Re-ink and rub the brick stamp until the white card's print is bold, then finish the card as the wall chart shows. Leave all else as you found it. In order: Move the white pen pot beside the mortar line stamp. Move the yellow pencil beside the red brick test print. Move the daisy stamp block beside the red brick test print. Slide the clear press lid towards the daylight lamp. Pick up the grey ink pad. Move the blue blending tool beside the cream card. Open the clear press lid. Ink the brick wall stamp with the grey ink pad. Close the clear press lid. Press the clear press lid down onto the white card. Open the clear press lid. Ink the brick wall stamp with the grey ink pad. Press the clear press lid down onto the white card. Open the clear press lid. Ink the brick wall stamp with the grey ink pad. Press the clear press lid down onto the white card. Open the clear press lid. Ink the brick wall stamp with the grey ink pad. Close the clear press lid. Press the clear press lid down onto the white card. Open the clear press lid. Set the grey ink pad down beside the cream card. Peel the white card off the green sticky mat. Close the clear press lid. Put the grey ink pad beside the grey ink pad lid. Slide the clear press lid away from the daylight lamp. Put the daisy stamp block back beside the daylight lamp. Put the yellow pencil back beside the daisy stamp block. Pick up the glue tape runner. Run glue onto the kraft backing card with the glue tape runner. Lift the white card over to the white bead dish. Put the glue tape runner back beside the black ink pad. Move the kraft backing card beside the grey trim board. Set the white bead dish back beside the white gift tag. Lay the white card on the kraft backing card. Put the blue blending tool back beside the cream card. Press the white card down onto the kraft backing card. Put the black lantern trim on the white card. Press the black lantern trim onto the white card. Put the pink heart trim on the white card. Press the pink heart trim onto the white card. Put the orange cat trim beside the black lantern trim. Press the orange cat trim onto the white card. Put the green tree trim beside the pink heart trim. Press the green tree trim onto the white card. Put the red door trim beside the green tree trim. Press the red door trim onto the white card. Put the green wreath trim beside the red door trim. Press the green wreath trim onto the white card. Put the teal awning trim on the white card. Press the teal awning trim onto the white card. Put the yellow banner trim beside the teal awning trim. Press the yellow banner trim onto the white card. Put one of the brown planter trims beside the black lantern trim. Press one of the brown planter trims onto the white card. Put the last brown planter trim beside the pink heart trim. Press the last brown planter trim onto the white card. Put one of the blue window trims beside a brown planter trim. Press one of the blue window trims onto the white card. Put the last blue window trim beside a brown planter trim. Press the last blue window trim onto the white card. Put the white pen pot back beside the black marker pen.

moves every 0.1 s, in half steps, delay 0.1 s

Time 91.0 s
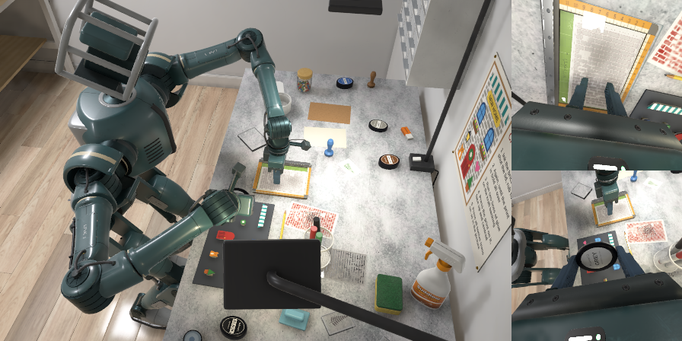C547 R486721432513571569598500482069e415698357 L514769492500600500483500402031e494686558

L502488501500500500540
L510482498498500499540
L525488495500500500540
L540496492500500500533
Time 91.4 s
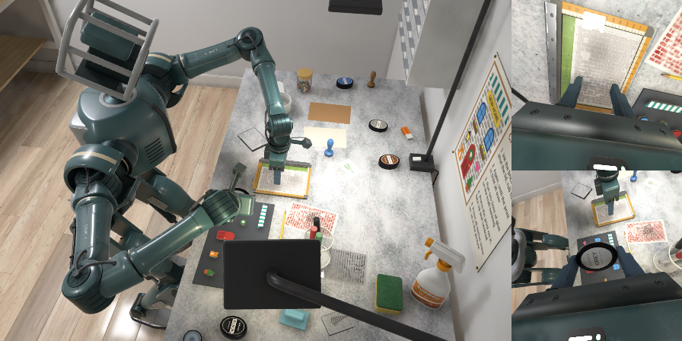C547 R486721432513571569598500482069e415698357 L516766491500600500483500402060e494685558

L540504492
L532506495
L517510498
L505516498
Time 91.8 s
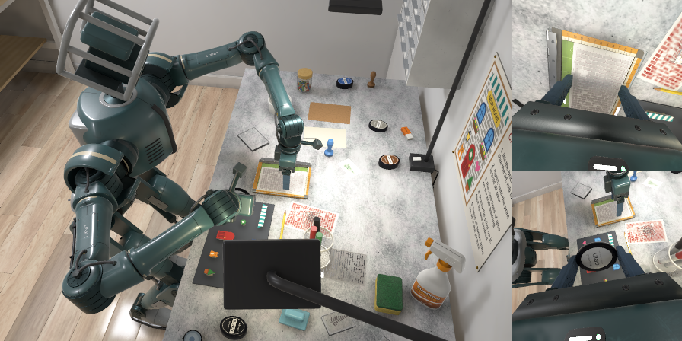C547 R486721432513571569598500482069e415698357 L523767490499600500482500402084e495688556

L502522501
L500524500
L500522500
L500524500500500500460
